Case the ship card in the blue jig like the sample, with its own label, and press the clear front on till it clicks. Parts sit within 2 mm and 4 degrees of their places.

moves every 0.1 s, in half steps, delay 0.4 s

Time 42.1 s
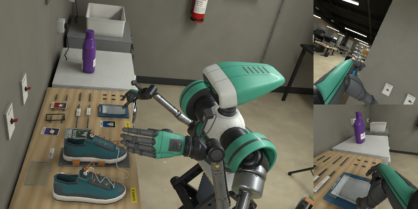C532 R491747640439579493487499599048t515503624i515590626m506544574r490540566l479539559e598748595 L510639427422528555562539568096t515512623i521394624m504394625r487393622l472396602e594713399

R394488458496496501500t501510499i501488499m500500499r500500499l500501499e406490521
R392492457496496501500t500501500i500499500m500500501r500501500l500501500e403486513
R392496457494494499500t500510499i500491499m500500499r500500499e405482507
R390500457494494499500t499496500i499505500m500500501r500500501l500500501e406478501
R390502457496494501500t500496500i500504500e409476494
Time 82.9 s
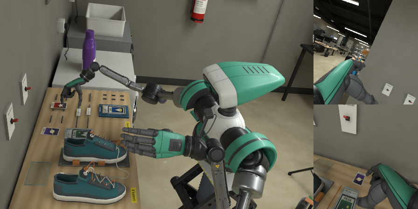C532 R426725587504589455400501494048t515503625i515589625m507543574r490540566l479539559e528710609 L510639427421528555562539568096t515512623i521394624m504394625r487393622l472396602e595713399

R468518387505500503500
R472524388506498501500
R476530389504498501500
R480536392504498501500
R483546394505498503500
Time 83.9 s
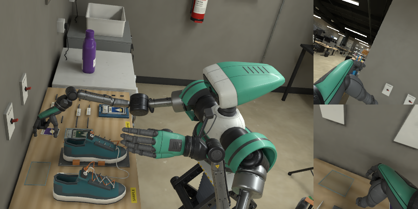C532 R410736534504592462400500491048t515503625i515589625m507543574r490540566l479539559e512709576 L510639427421528555562539568096t515512623i521394624m504394625r487393622l472396602e595713399

R503532468502500502500
R503518484
hold
hold
hold
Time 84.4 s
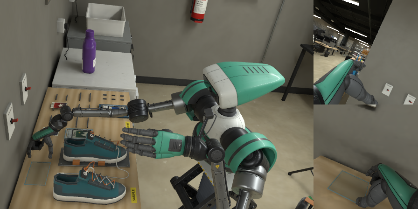C532 R409751513504594465400500490048t515503625i515589625m507543574r490540566l479539559e511708561 L510639427422528555562539568096t515512623i521394624m504394625r487393622l472396602e595713399

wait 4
R502508478502500498500
R505520456
R506530450
R505534464
R504530482
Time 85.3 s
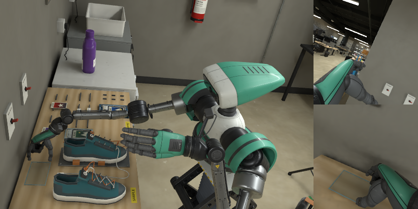C532 R409752512503594466400500490048t515503625i515589625m507543574r490540566l479539559e512709560 L510639427422528556562539568096t515512623i521394624m504394625r487393622l472396602e595713399

R501522494
R500510500
hold
hold
hold
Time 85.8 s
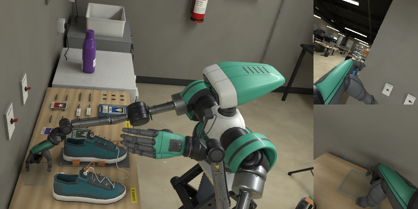C532 R410760503504594467400501490048t515503625i515589625m507543574r490540566l479539559e512706551 L510639427422528555562539568096t515512623i521394624m504394625r487393622l472396602e595713399

hold
R500500500
R500502500
R500504500
R500504500
R500504500
Ri500499500
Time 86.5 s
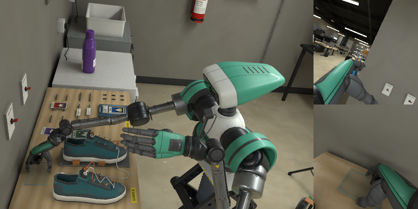C532 R410761503504594466400500490048t515503625i515589625m507543574r490540566l479539559e512705550 L510639427422528555562539568096t515512623i521394624m504394625r487393622l472396602e595713399

R502502500t500505500i500493500m500500499r500500499l500501499
R502504500t500510500i500488500m500500497r500500497l500500498
Rt501512500i501486500l501500497
Rt500507500i500490500m500500497r500500497l501501497
Rt500503500i500494500m500500497r500500497l501501497
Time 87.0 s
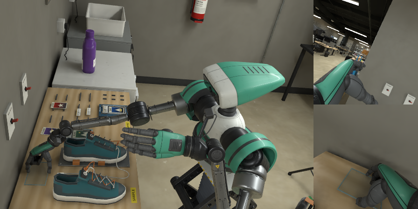C532 R410761503503594466400500490048t515503625i515589625m507543574r490540566l479539559e512704549 L511639427422528555562539568096t515512623i521394624m504394625r487393622l472396602e595713399

Rt499501500i500496500m500500497
Rm500500497r499501498l500500498
Rt500506500i501491500m500500497r499501498l500501498
Rt500509500i501488500m500500497r500501498
Rm500500497r500501497l500501498
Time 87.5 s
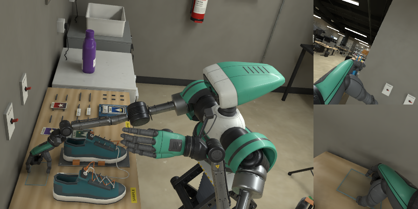C532 R410761503503594466400500490043t516507625i515587625m507544570r490541562l479540556e512705549 L511639427422528555562539568096t515512623i521394624m504394625r487393622l472396602e595713399

Rt500509500m500501498
Rm500501498
Rr500501499l500501499
hold
hold
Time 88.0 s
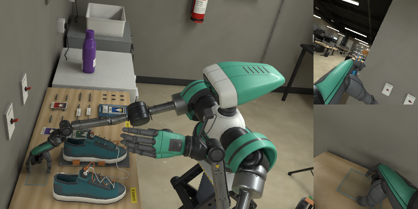C532 R410761503503594466400500490043t516507625i515587626m507544565r490542558l479541552e512705549 L511639427422528556562539568096t515512623i521394624m504394625r487393622l472396602e595713399

R502500500
R500494500
R500484500
R500474502
R500468520
R496462540
R495456564
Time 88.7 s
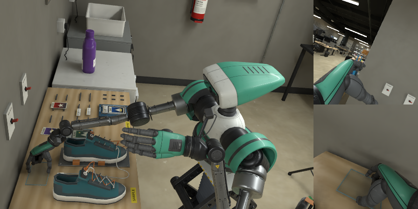C532 R410761503504594467400500490044t516506625i516586626m507545563r490543557l478542551e512705550 L510639427422528555562539568096t515512623i521394624m504394625r487393622l472396602e595713399

R496450577
R500450590
R503448597498502500500
R507452604498508500500
R513456607500516498500
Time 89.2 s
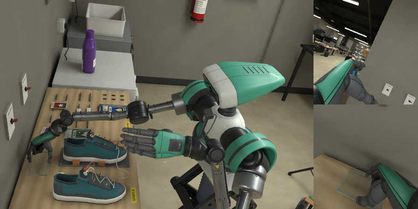C532 R410752512503594467400500491044t516506625i516586626m507545563r490543557l478542551e512708558 L510639427422528556562539568096t515512623i521394624m504394625r487393622l472396602e595713399

R519462606500526498500
R521466606500534500500
R525472607500538500500
R529476608500538498500e534510574
R535482607500538498500e538506575
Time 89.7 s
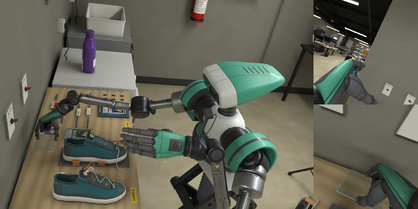C532 R412740538501594467400500498044t516506625i516586626m507545563r490543556l478542551e514713576 L510639427422528556562539568096t515512623i521394624m504394625r487393622l472396602e595713399

R537488608500538498500
R541492607500540498500
R543496607500540498500
R548500604500540498500
R550504604500538498500
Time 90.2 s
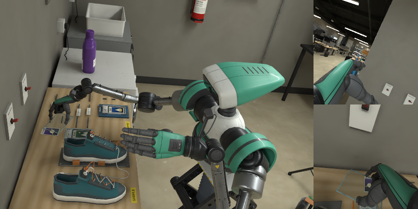C532 R419733565490594469405500531044t516506625i516586626m507545563r490543556l478542551e523716596 L510639427422528556562539568096t515512623i521394624m504394625r487393622l472396602e594713399

R554510603500540498500
R557514602500540498500
R561518598500540498500
R564520597500540498500
R568524594500540498500
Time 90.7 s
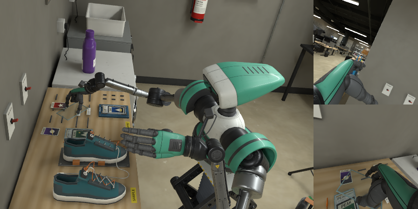C532 R431733591480595474421500561044t516506625i516586626m507545563r490543556l478542551e535717612 L510639427422528556562539568096t515512623i521394624m504394625r487393622l472396602e594713399

R571526590500540498500
R576532585500540498500
R579536582499540496500
R585538575499540496500
R586540567500540498500
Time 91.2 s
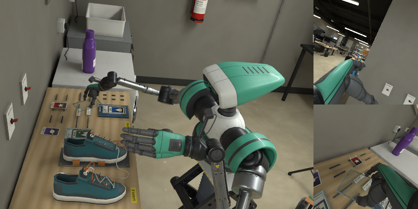C532 R444736613473595482444500583044t516506625i516586626m507545563r490543556l478542551e551718623 L510639427422528556562539568096t515512623i521394624m504394625r487393622l472396602e594713399

R581538553500534498500e561528492
R571536541500526498500
R559528529
R547524518500506498500
R533514509
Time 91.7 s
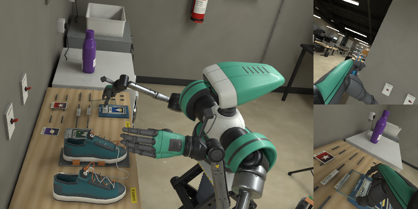C532 R466745634468595492478500597044t516506625i516586626m507545563r490543556l478542551e566727622 L510639427422528556562539568096t515512623i521394624m504394625r487393622l472396602e594713399

R522510504
hold
R504502501500500498500
hold
hold
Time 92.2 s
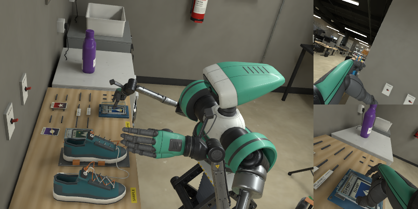C532 R478750639468595495486501599044t516506625i516586626m507545563r490543556l478542551e578732620 L511639427422528556562539568096t515512623i521394624m504394625r487393622l472396602e594713399

R498508500499500506500
R498514500495502513500
R500516500495502513500
R500510498496500511500
R498508498499500506500
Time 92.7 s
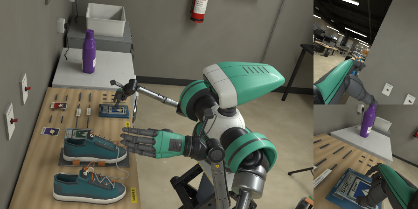C532 R479751639469595495486500599044t516506625i516586626m507545563r490543556l478542551e580732620 L510639427422528555562539568096t515512623i521394624m504394625r487393622l472396602e594713399

R498506500
R500508502
R502510500
R502508498
R503504496
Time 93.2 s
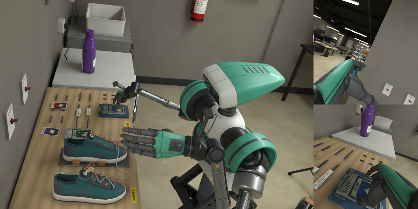C532 R478754639461592493487502599044t516506625i516586626m507545563r490543556l478542551e583735617 L511639427422528555562539568096t515512623i521394624m504394625r487393622l472396602e594713399

R505504495
R507504493
R507504495
R505502497
R504504499500500502500
